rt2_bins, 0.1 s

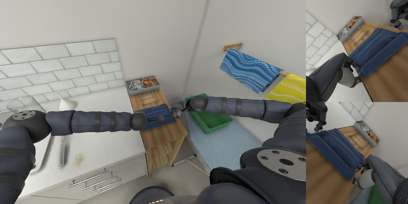R 470 -305 961, 0 0 -100, 98 21 0, 8, tips 15 31 124, 16 64 125, 6 44 74, -10 41 66, -21 39 60. L 472 -88 961, 0 0 -100, -98 18 0, 8, tips 15 -31 124, 16 -63 125, 6 -43 74, -10 -40 66, -21 -40 59. Base. Head -20 46. Camera 126 -28 1511, 66 -24 -72, -34 -94 0

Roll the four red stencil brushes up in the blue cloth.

0 126 128 126 128 128 121 235 127 121 130 127 133 130 128 128 129 128 128 130 128 128 128 126 128 126 128 128 128 236 127 135 130 127 121 130 128 128 129 128 128 128 128 128 128 128 128 128 128 128
